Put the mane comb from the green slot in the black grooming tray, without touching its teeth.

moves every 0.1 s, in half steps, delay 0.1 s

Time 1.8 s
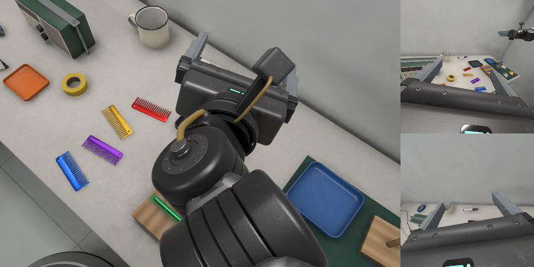C562 R516582323526530592594514469110e528548203 L367599348596511527528494404110e257628305

hold
R496506496498496499500e495492493
R492514489495492497495e486478484
R488524480493486496500e463432481
R483530476491482495500e452406489
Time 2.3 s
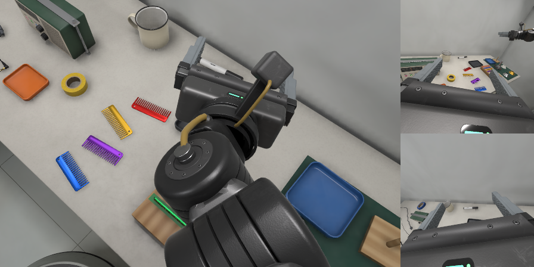C562 R515584322522532592596512474105e525542201 L367599348596511527528494404110e257628305

R482532473489480495500e461430489
R477536470488476494487e480484477
R474548462486470493500
R472558454484466492486
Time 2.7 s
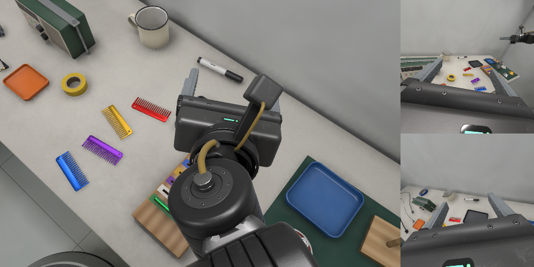C562 R511590317511538592599506486092e519534199 L367599348596511527528493404110e257628305

R468562452482466491500
R465562453482466491486
R465562458480466490500
R468564457479464492486
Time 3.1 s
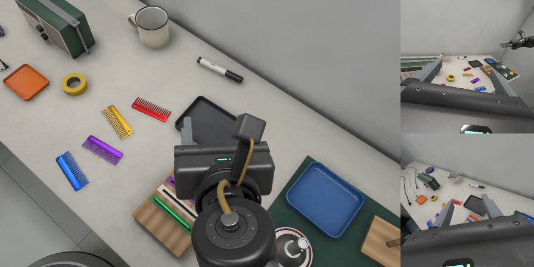C562 R505602307493548587600500509065e518538193 L367599348596511527528494404110e257628305

R470568458479464492500
R472568457481464493487
R472568461482466491500
R473570464482466491492
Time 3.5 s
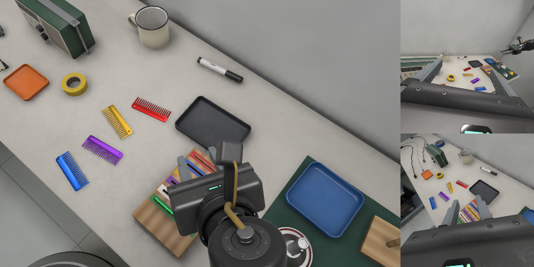C562 R499616299476560576594496533038e519539193 L367599348596511527528494404110e257628305

R472572466480466490500
R474572467480464490500
R477572470480466490500
R480572477482466491500
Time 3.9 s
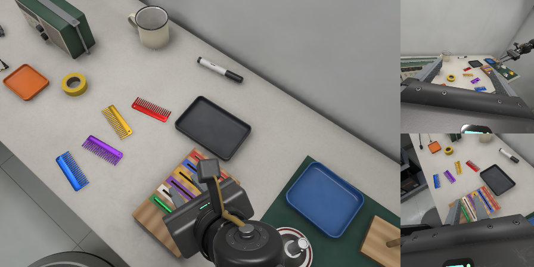C562 R494630292464571561583496555030e523541199 L367599348596511527528494404110e257628305

R483572480482468491500
R485564486484470492500
R488552492488478494500
R493536496491484495500
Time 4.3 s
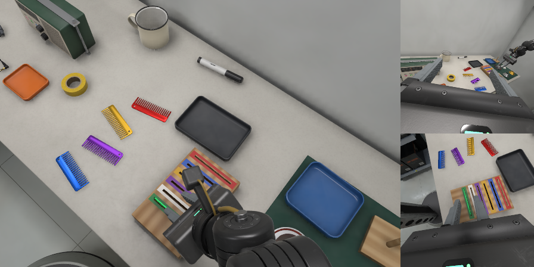C562 R491643289457579544570498572030e529547209 L367599348596511527528494404110e257628305

R496522498495490497500
R496512498496494498500
R498506499498496499500
R500504500498498499500
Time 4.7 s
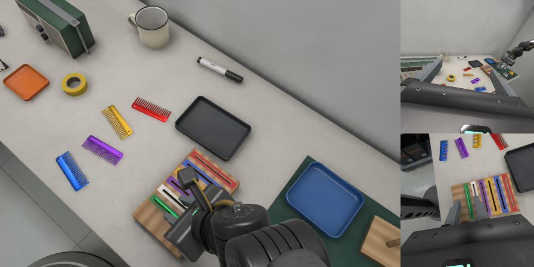C562 R490648288455581538565500576030e532551214 L367599348596511527528494404110e257628305

hold
hold
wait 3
R496512500
R492526503
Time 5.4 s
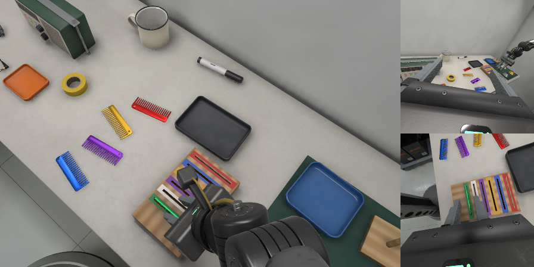C562 R490648288455581538564500576030e532552214 L367599348596511527528494404110e257628305

R487544507
R487552509
R487550509
R489540508
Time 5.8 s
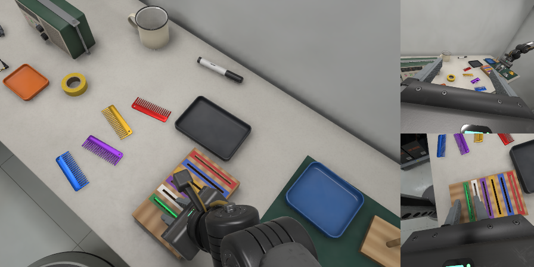C562 R488656290455581538564500577030e534558218 L367599348596511527528494404110e257628305

R493526505
R496516503
R497508501
hold
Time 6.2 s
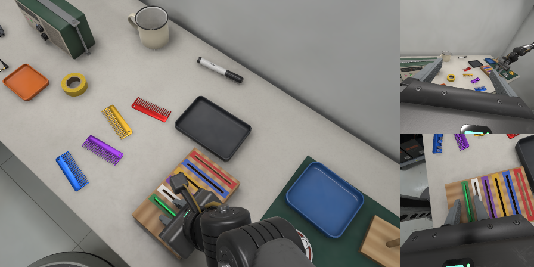C562 R486662291455581538564500576030e536563221 L367599348596511527528494404110e257628305

hold
R500498500500500500470
hold
hold
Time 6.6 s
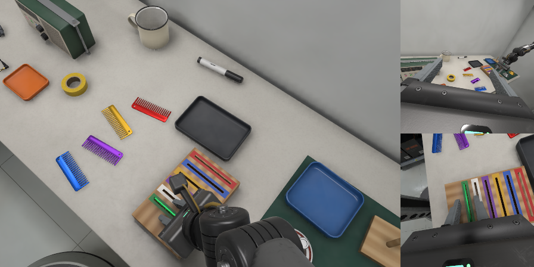C562 R486662291455581538564500576025e536564221 L367599348596511527528494404110e257628305

hold
hold
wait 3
R500492500
R500482500
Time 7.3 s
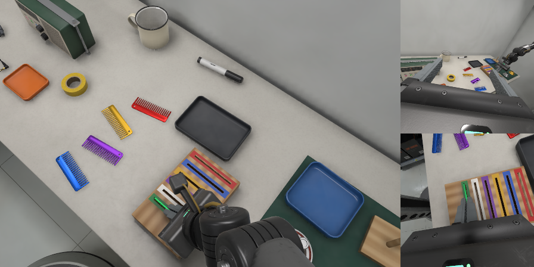C562 R486662291455581538564500576002e536564221 L367599348596511527528494404110e257628305

R498466499
R501452503
R511442526504498497500
R522442554510496494500
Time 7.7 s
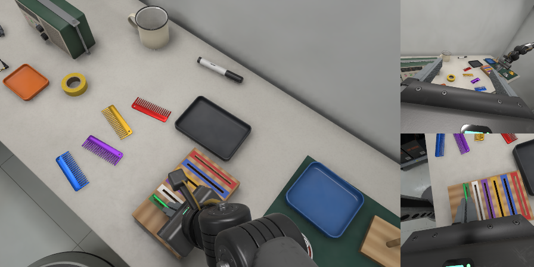C562 R486655291456581538564500576002e535558219 L367599348596511527528494404110e257628305

R533458582514494489500
R539474600517492488500
R543488609518492487500
R544494612518492487500
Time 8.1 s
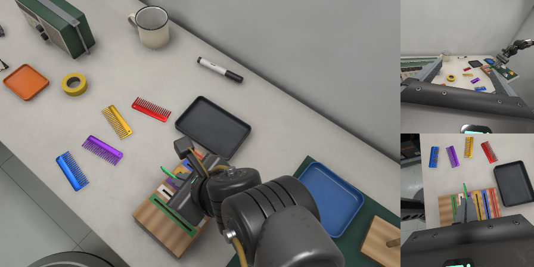C562 R492647305459580543561490579002e536562222 L367599348596511527528494404110e257628305

R544504612518492487500
R543510609519492485500
R543520609521492486500
R540530603518492487500
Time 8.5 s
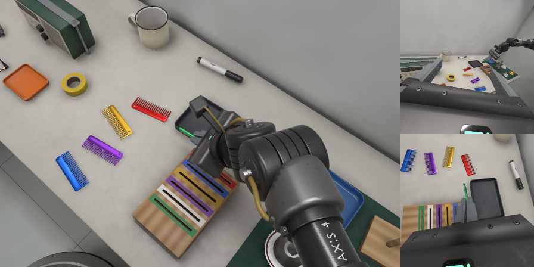C562 R500647327462578550555475580002e538578233 L367599348596511527528494404110e257628305

R534542589517494488500
R526548567515494488500
R518544540512496490500
R509534518508498493500
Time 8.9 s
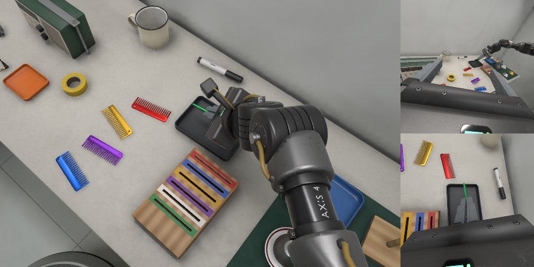C562 R507655345465575557548462579002e536592244 L367599348596511527528494404110e257628305

R503518504
hold
hold
hold
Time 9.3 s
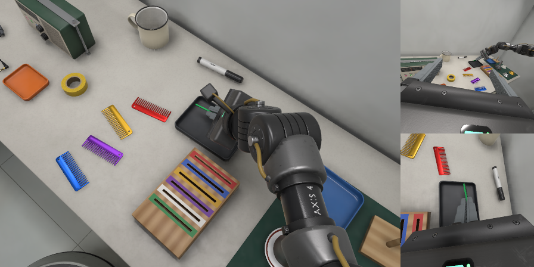C562 R508659348467573559546457578002e536595245 L367599348596511527528494404110e257628305

R500510500
R501520498
R501528498
R500526500
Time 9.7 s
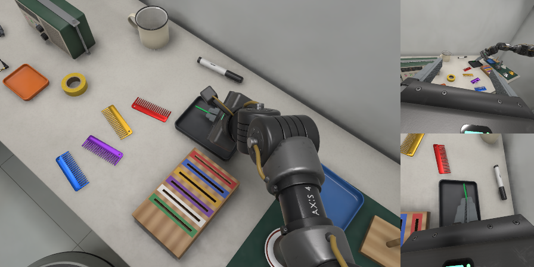C562 R508662347467574559546458578002e536596246 L367599348596511527528494404110e257628305

R500522500
R500514500
hold
hold
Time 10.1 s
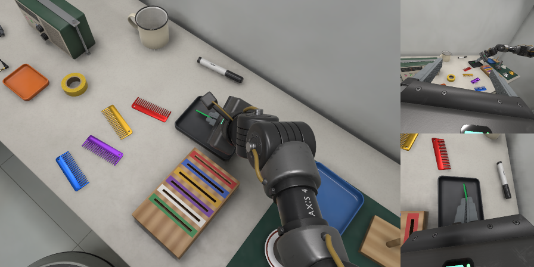C562 R508666347467573559546458578002e535598246 L367599348596511527528494404110e257628305

hold
R500500500500500500528
hold
hold
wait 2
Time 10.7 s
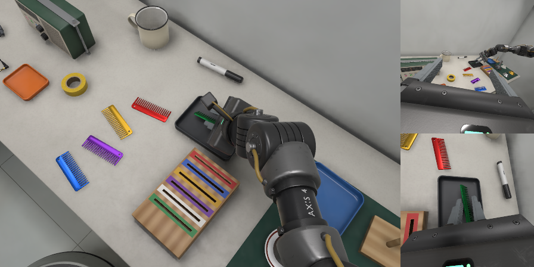C562 R508666347467573559546458578030e535598246 L367599348596511527528494404110e257628305

hold
R501490498
R504474493
R509446482500500500540
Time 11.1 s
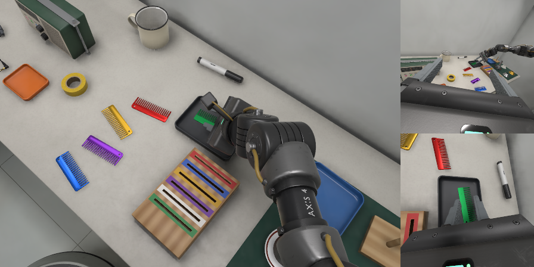C562 R508665347467574559546458578030e535598246 L367599348596511527528494404110e257628305

R514416471
R520400461500500500540
R523394454500500500540
R524410456500498500540
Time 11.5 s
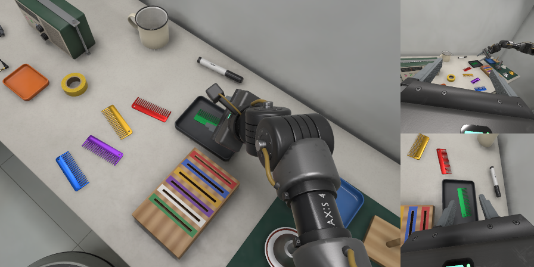C562 R511651343467573560546457578061e537588240 L367599348596511527528494404110e257628305

R520434465500498500535
R513462479
R505484491
hold
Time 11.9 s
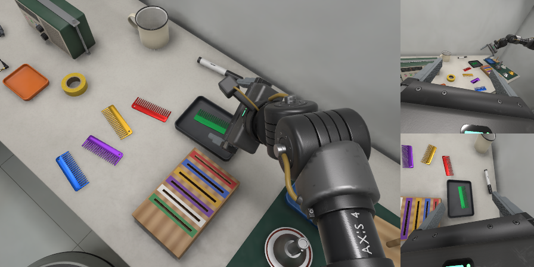C562 R515637335467573559546457578110e538576232 L367599348596511527528494404110e257628305

hold
hold
hold
hold
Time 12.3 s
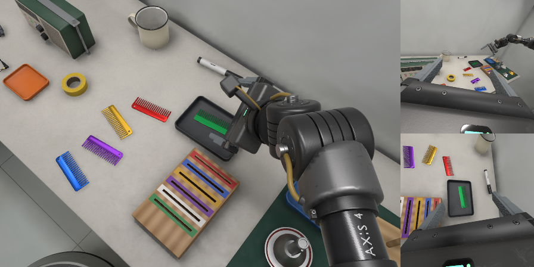C562 R515636335467573559546457578110e538576232 L367599348596511527528494404110e257628305

hold
hold
hold
hold
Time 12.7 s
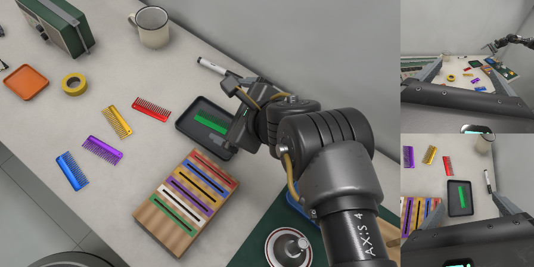C562 R515637335467573559546457578110e538576232 L367599348596511527528494404110e257628305

done
